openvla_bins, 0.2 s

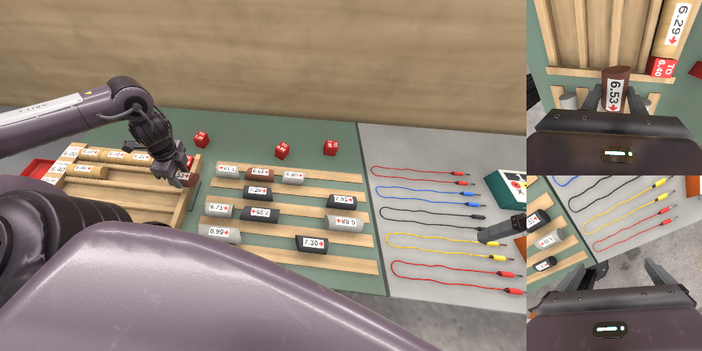R 487 141 381, 0 54 84, 90 37 -24, 110. L -259 6 640, 1 54 84, 12 -83 54, 47. Base. Head 26 57. Camera 654, 0 -54 -84

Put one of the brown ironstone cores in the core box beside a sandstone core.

128 128 128 128 128 128 255 91 120 134 128 128 128 69 128 128 128 128 128
